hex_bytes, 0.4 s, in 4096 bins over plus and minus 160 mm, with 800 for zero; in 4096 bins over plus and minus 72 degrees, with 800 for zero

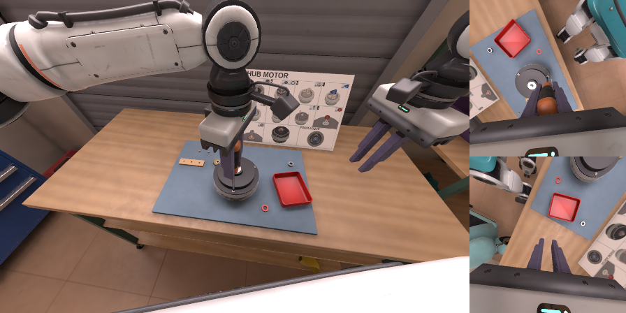R 311 299 241, -1 100 0, -22 0 98, 20. L -5 302 227, 0 100 1, -42 1 -91, 29. Base. Head -8 49. Camera 509, 0 75 66, 100 0 0

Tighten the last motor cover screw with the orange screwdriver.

800800800800800800D7C8058147FE7F57FC25FFFF800800800800800
